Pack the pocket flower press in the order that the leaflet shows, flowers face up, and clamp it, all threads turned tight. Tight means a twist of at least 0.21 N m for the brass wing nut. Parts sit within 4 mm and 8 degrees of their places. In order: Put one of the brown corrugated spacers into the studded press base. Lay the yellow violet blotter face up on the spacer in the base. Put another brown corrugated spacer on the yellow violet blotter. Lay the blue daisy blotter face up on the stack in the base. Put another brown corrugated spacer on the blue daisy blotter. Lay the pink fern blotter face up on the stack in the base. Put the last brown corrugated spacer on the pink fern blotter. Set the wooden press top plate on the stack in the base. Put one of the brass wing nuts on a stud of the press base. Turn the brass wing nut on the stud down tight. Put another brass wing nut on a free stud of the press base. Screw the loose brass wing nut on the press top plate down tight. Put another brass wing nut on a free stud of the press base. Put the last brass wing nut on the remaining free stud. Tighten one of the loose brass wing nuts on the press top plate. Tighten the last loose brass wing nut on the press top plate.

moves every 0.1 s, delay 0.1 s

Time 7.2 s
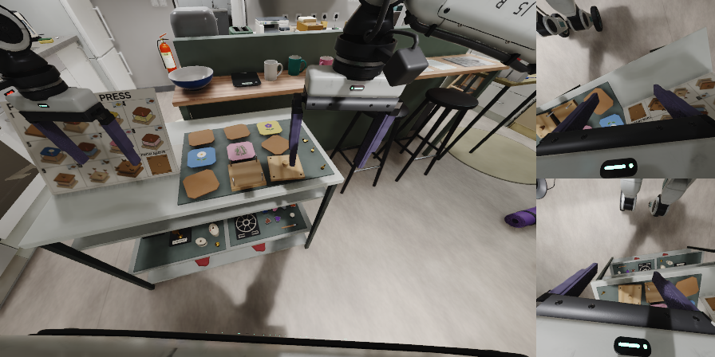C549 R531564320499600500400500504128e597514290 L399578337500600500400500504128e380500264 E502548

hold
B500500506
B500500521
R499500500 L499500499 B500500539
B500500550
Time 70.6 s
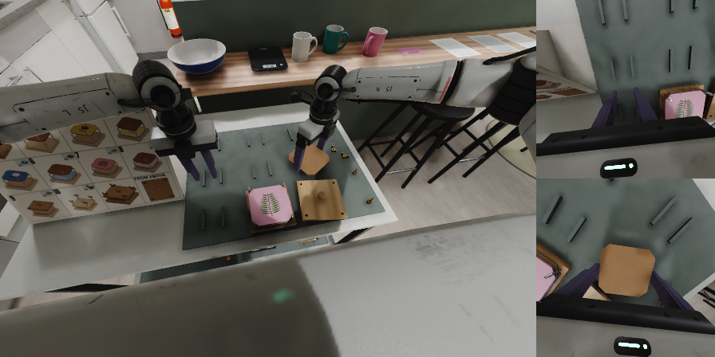C558 R536621352500600500572500569117e595532310 L456608324500600500598500518038e394533280 E490557

R482472476499509500500e498481500
R475484468500512499500e495491502
R471495462500514499500e489496505
R470501460500515500500
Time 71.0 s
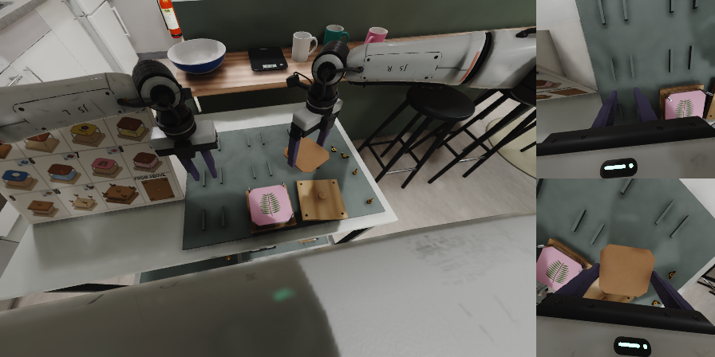C558 R529609343500600500580500561117e595526310 L456608324500600500598500518038e394533280 E490557

R469500461500515501500
R469500460499515501500
R470500460499515500500
R471501463499514500500
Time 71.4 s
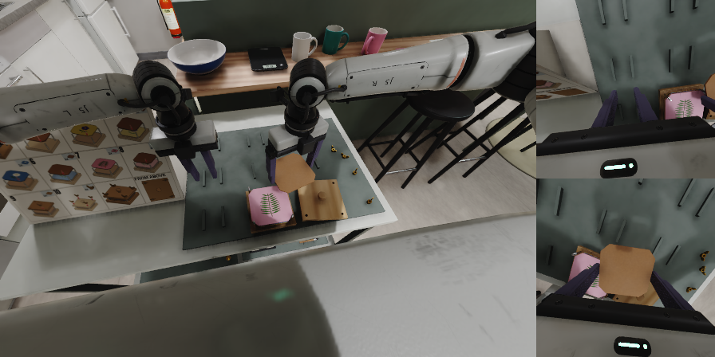C558 R516609326500600500591500541117e588525313 L456608324500600500598500518038e394533280 E490557

R474501466500513500500
R480504473500510500500
R486506481499507501500
R491506489499505501500e491501502
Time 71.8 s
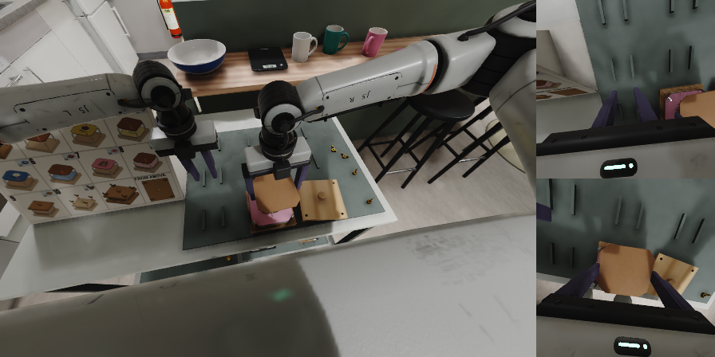C558 R505610311501600501597499523117e577525316 L456608324500600500598500518038e395533280 E490557

R494505493500503500500
hold
R499501498
hold
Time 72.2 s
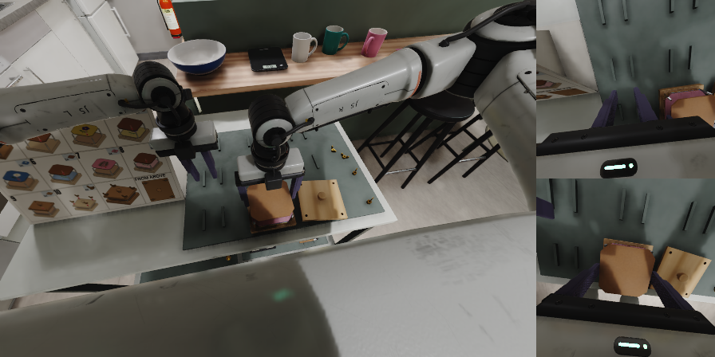C558 R502612307500600500598500518117e573526317 L456608324500600500598500518038e395533280 E490557

hold
hold
R500502500
R500505500499500501500
R500508500
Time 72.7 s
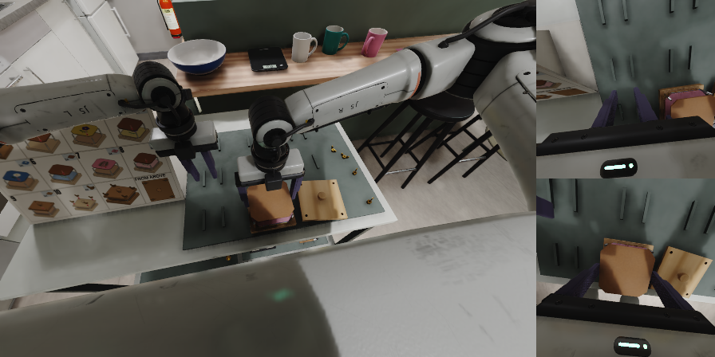C558 R502613307500600500598500518117e573526317 L456608324500600500598500518038e394533280 E490557

R500510501
R499513501
R500515500
R500512500
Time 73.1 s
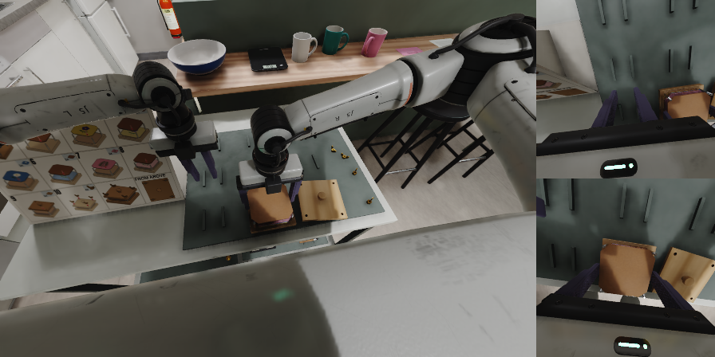C558 R501618307500600499598501518117e573529317 L456608324500600500598500518038e394533280 E490557

R500508500501500500511
hold
R500503499
hold
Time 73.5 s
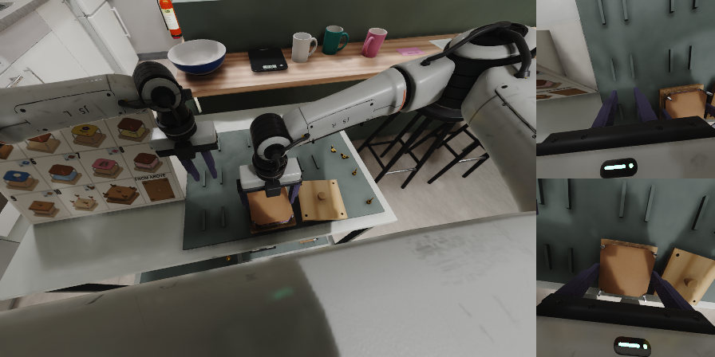C558 R501620307500600500598500518126e573531318 L456608324500600500598500518038e394533280 E490557

hold
hold
hold
hold
R500494500
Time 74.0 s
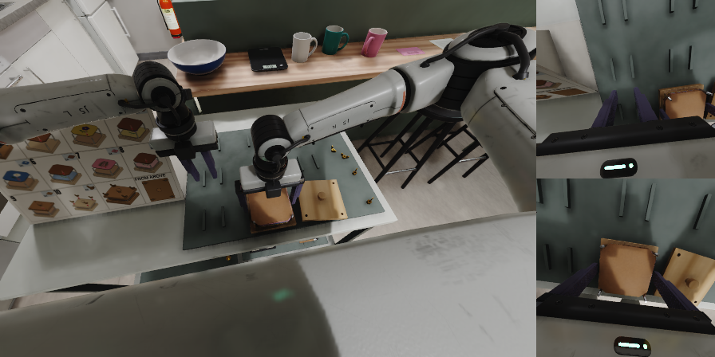C558 R502621307500600500598500518128e573531317 L456608324500600500598500518038e394533280 E490557

R501487500
R504477501
R510471502500501500460
R525478504500503500460
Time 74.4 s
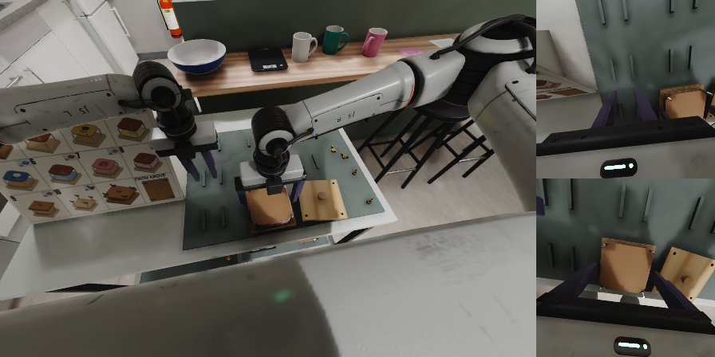C558 R502615307499600500598501518128e574528317 L456608324500600500598500518038e394533280 E490557

R540491507499504500460
R548498508499505500500e549496482 L500500500
R549500508500505499460e548497479 Le500499499
R548500507500505499460e545499476
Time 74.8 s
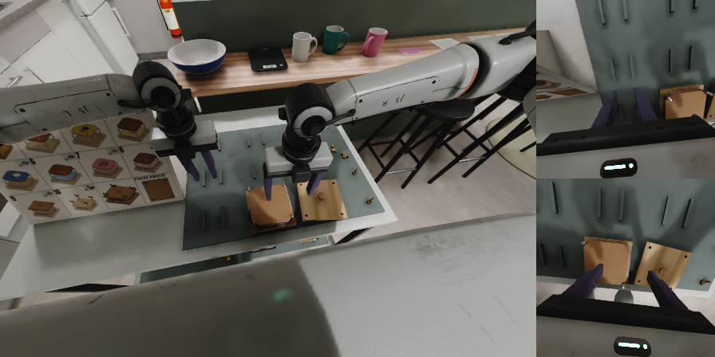C558 R518609310499600500599501513092e591524312 L455608324500600500598500518038e394533280 E490557

R547501507500505499472
R539507506500504499500
R528512505500503499500
R514513503
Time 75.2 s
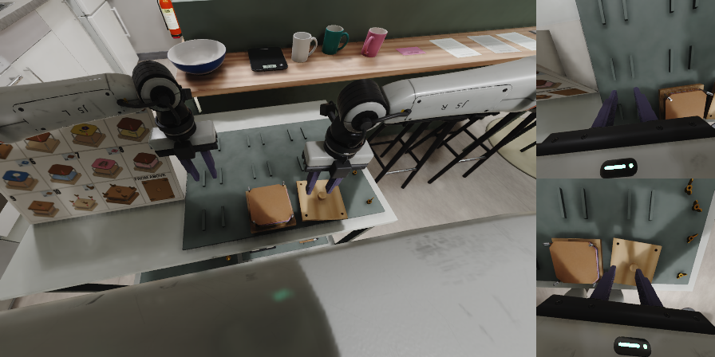C558 R537610313499600500600501506045e610525301 L455608324500600500598500518038e394532280 E490557

R505512501
R500507500
hold
R500500500
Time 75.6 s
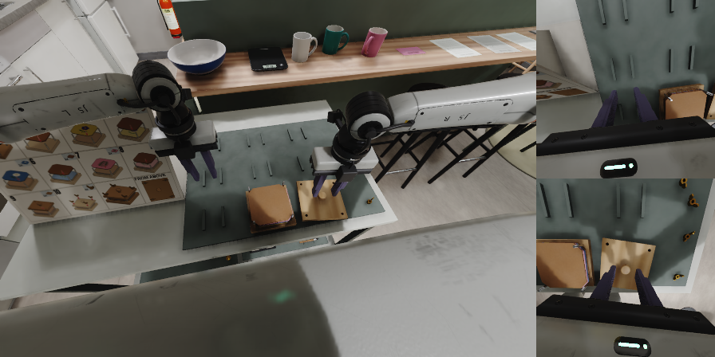C558 R541615313500600500600500504045e612528299 L455608324500600500598500518038e394532280 E490557

hold
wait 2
R500504500
R500508500
R500512500
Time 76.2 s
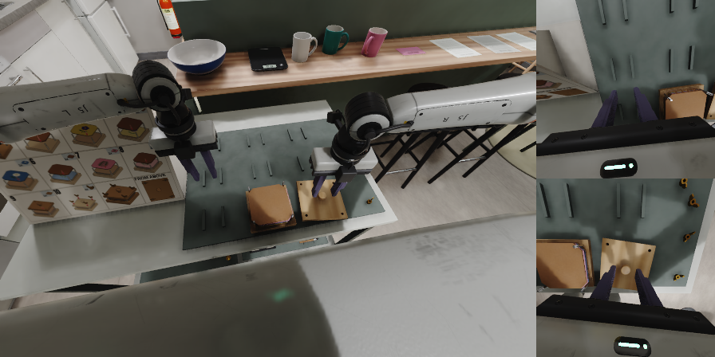C558 R541616314500600500600500504045e612528299 L455608324500600500598500518038e394532280 E490557

R500515500
R500513500
R500509500
hold
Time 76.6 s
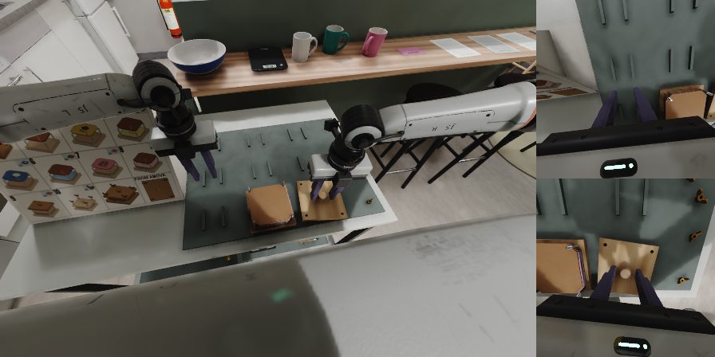C558 R541621313500600500600500504045e611530300 L455608324500600500598500518038e394532280 E490557

hold
R500500500500500500473
hold
hold
hold
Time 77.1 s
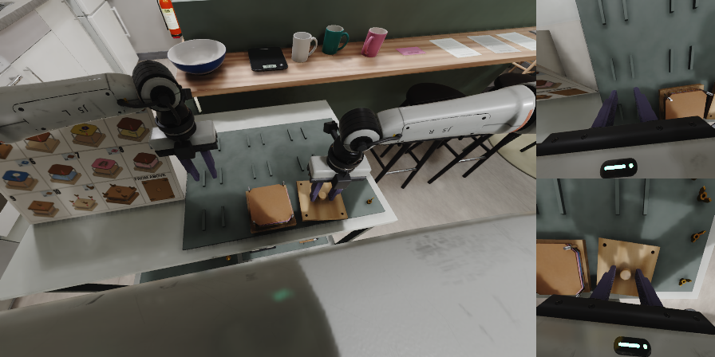C558 R541622313500600500600500504045e611531300 L455608324500600500598500518038e394532280 E490557

hold
hold
hold
R500500500500500500493
hold
R500500500500500500504
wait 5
R500493500
R500484500e502490498
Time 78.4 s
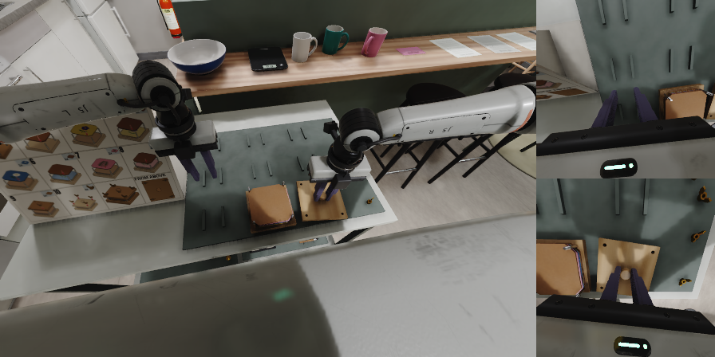C558 R541622313500600500600500504023e611531300 L455608324500600500598500518038e394532280 E490557

R500471501e504485496
R497462500500499500500e504483496
R481467497500498500500e487484509
R464479494500496500500
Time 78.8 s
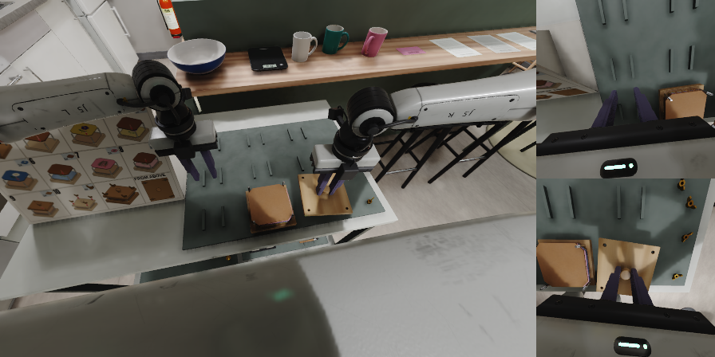C558 R541611314499600500600501505023e612525298 L455608324500600500598500518038e394532280 E490557

R453490492499495500500
R449496492499495500500
R449499491500495500500
R451500491501495501500e452498519
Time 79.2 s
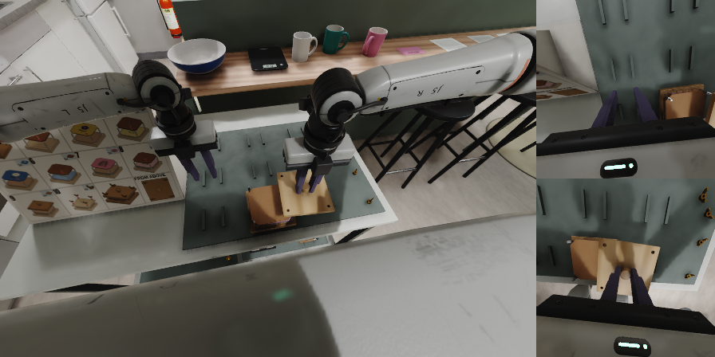C558 R522605310500600499599500512023e595522310 L455608324500600500598500518038e394532280 E490557

R461503493500496501500e462500513
R473506495500498501500e473502508
R483506497500499501500
R489505499
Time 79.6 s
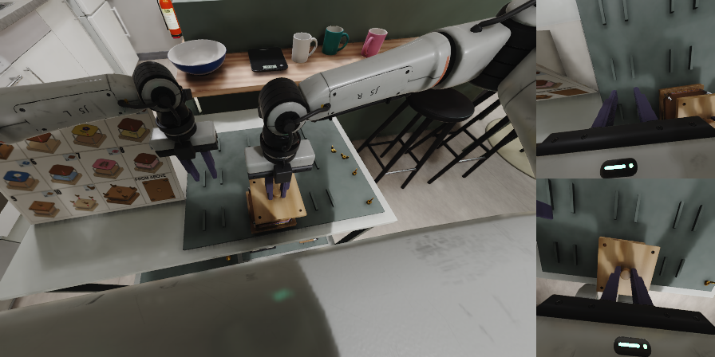C558 R505607307500600499599500517023e577523316 L455608324500600500598500518038e395533280 E490557

hold
R499500500
hold
hold
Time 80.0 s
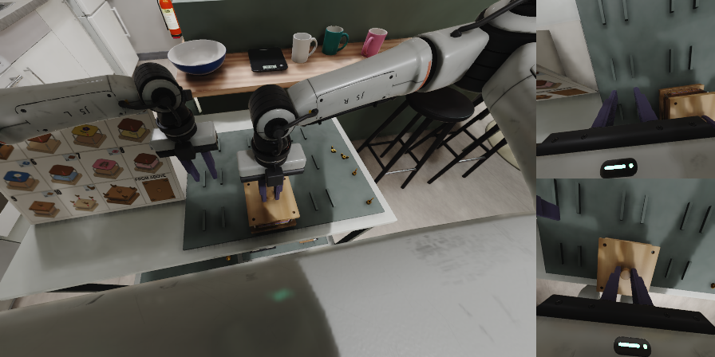C558 R502608307500600499598500518023e574524317 L455608324500600500598500518038e394533280 E490557

R500500500500499500500
hold
hold
hold
R500502500
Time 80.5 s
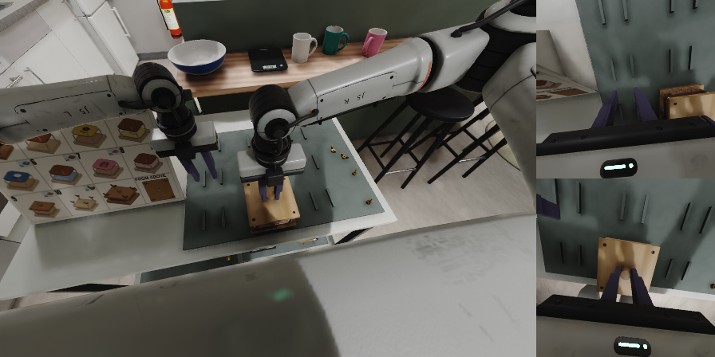C558 R502609307500600499598500518023e574524317 L455608324500600500598500518038e394533280 E490557

R500504500501501500500
R500505500
R500504500
R500503501
